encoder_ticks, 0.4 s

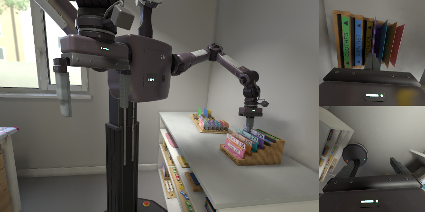R joints 18 135 -9 130 -68 40 127, 319 -383 1134, 0 0 -100, 0 -100 0, 110. L joints -42 120 13 99 -45 18 80, 468 418 929, 11 -10 -99, -67 -75 0, 0. Torso joints 761. Base. Camera 605 -542 1198, -62 76 -19, 77 64 4
2249,3588,1950,3527,1273,2507,3496,110,1566,3413,2201,3180,1532,2251,2962,0,761,0,0,2048

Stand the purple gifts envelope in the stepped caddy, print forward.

2249,3588,1949,3527,1272,2507,3495,110,1566,3413,2201,3180,1531,2252,2962,17,761,0,0,2048
